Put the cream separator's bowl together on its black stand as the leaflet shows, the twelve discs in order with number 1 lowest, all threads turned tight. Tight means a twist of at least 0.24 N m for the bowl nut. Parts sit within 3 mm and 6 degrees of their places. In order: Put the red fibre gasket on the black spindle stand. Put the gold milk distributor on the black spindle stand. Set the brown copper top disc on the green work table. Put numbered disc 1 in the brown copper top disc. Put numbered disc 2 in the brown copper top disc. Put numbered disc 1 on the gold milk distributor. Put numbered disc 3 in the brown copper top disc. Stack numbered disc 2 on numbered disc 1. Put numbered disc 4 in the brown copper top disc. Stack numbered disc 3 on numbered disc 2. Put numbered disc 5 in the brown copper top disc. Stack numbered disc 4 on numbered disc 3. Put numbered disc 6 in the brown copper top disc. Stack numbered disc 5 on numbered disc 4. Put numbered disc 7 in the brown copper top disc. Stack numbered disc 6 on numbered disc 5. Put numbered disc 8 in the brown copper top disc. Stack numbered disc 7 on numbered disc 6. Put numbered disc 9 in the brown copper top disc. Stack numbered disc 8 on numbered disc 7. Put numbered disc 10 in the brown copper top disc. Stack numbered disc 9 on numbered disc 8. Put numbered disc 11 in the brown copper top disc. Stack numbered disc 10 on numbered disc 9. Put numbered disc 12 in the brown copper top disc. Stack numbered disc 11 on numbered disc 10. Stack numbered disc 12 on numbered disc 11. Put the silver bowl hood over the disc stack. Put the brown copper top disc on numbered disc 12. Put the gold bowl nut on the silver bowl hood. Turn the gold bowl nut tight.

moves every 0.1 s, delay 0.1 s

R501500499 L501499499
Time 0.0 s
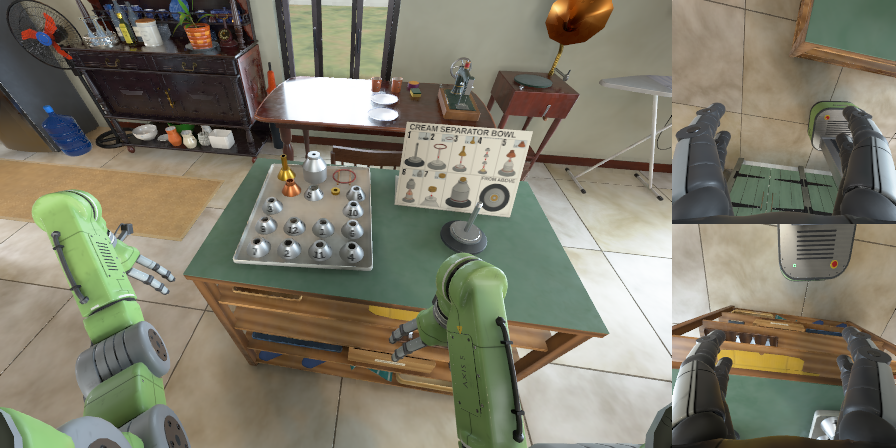C545 R550650305500600500400500500126t518426647i518574647m482574647r482426647e550615233 L375651346500600500600500500126t518574647i518426647m482426647r482574647e418615287

R504504509499500499500 L508502493499502501500
R509510524498501498500 L520508485498504501500
R515513542497502496500 L532511474496506502500
R520512556497502495500 L541510464494508502500
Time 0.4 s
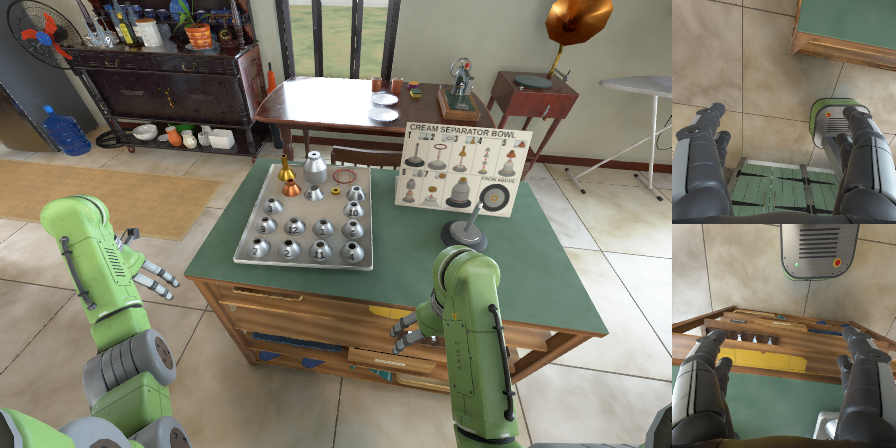C545 R553654315503600497400503501126t518426647i518574647m482574647r482426647e550616244 L382654340498600498600502495126t518574647i518426647m482426647r482574647e424618282

R526505561498502492500 L540505460492511504500
R533496559499502490500 L533499460491514507500
R541490546501502485500 L513492470491516512500
R549487528504500480500 L488489484491517517500
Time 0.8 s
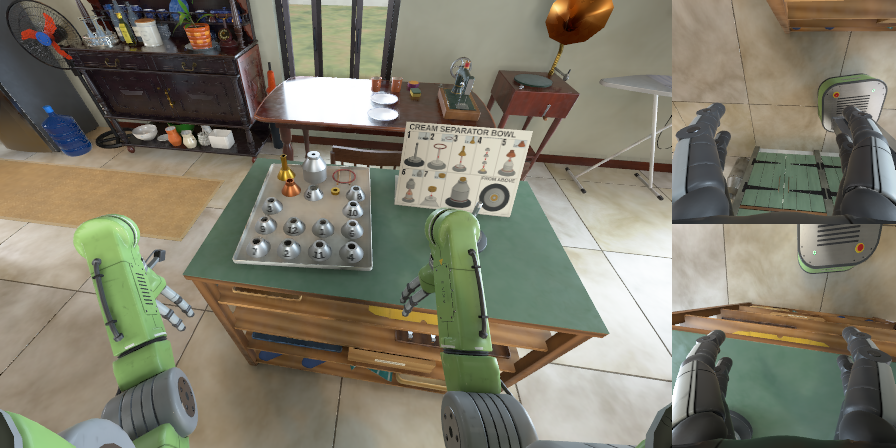C545 R566654337517598492402517504126t518426647i518574647m482574647r482426647e551614268 L393654325486598489596511476126t518574647i518426647m482426647r482574647e436618268

R552484515506499476500 L471486497491518520500
R551481511507498475500 L466484503491518521500e503501505
R549478512507498475500e500507501 L468479507491519522500e503502505
R548475512507498475500 L470475510492519523500
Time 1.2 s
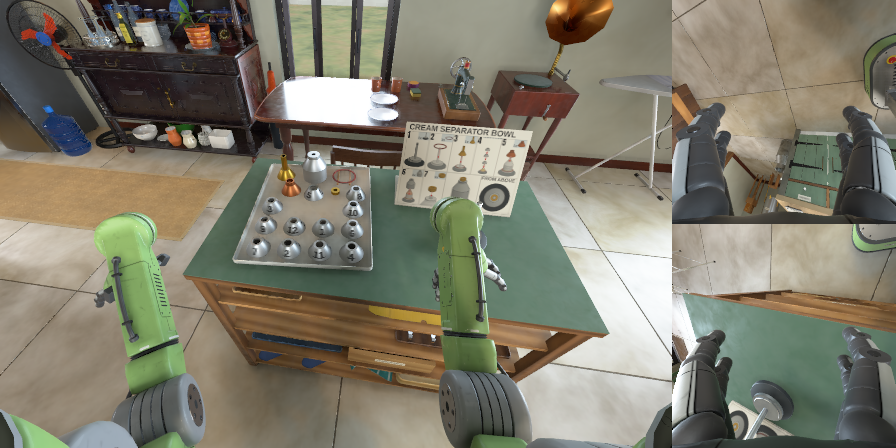C545 R590645344551586501414551505126t518426647i518574647m482574647r482426647e552615271 L379645326451586485577535447126t518574647i518426647m482426647r482574647e439618269

R545471512507497476500 L472470513492519523500
R541468512507496476500 L474467515492518523500
R538465513507495476500 L477465517491518524500
R534462514507495476500 L480463520491518524500
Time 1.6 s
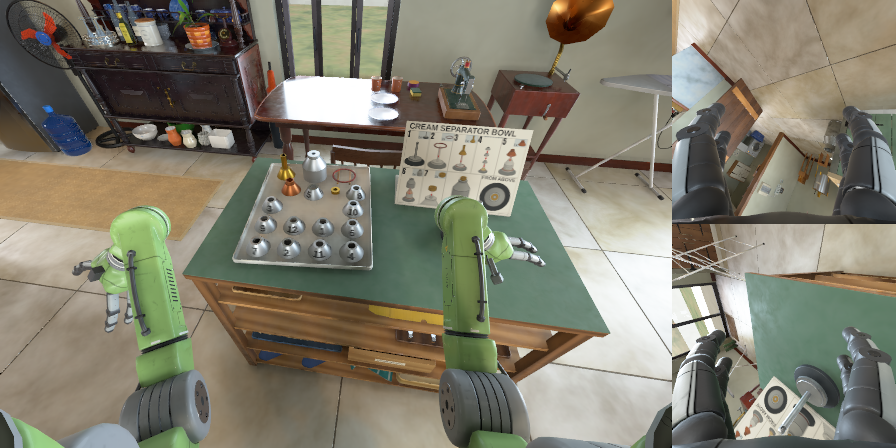C545 R607631350575565511434575506126t518426647i518574647m482574647r482426647e552618271 L367631333424565492547547426126t518574647i518426647m482426647r482574647e440621271

R530460515507494476500 L484460522491518524500
R525459516506493476500 L488459524491518523500
R521457516506493477500 L493458526491518523500
R517456517506492477500 L496457527491518524500e505500499
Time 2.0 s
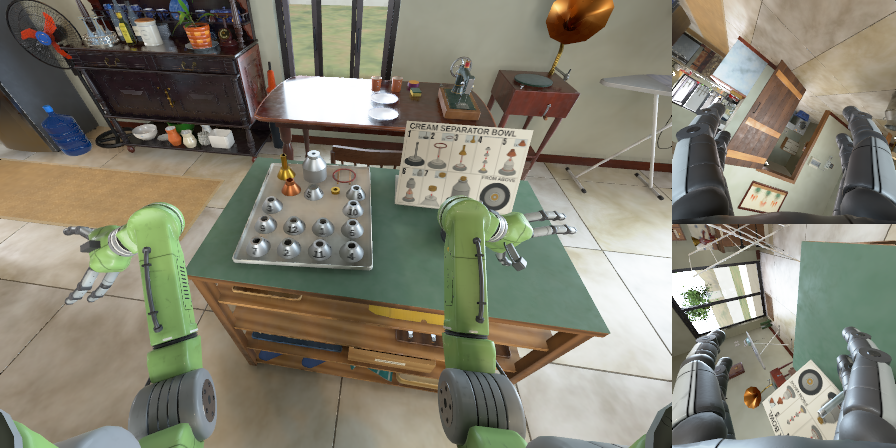C545 R617616356589541521457590507126t518426647i518574647m482574647r482426647e553620273 L362616342409541504517547413126t518574647i518426647m482426647r482574647e441622272

R512456518506491477500e500502499 L501456528490517525500e505500499
R507456518506490478500e500505500 L505456529490517524500e503500499
R502456519505489479500e500504500 L510456530490517524500e504503501
R497457520505488479500 L514457531490516524500
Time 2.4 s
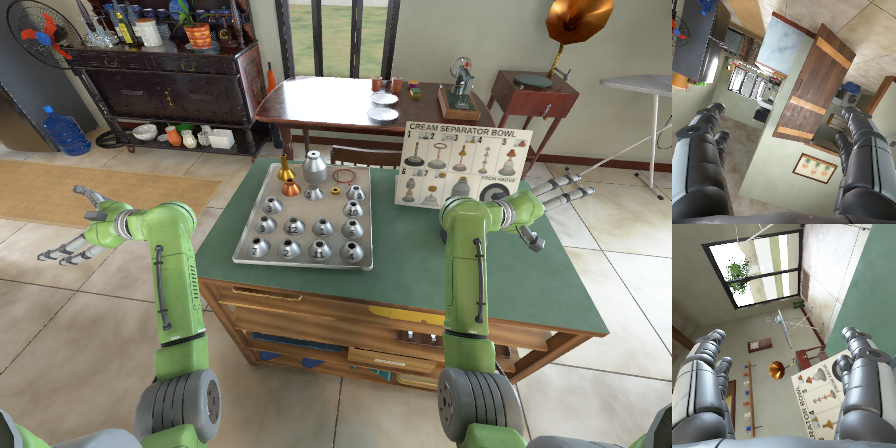C545 R620595366593508536487599510126t518426647i518574647m482574647r482426647e553621273 L364595356404508525478530407126t518574647i518426647m482426647r482574647e443622272

R492459520504488479500 L519459531489516525500
R489461520503487480500 L523461531489516525500
R485463521502486480500 L527463531489515525500
R481465521502486480500 L530465530489515525500
